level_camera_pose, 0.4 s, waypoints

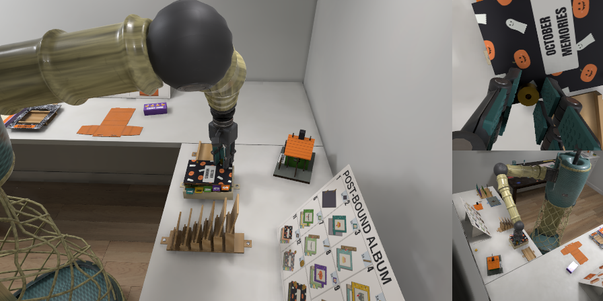R -15 666 782, 0 100 0, -83 0 56, 27. Base. Camera 1603, -1 63 78, 100 1 0
R496667445500600500417500556027 B500500500

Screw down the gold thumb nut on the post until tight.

R496667445500600500452500588020
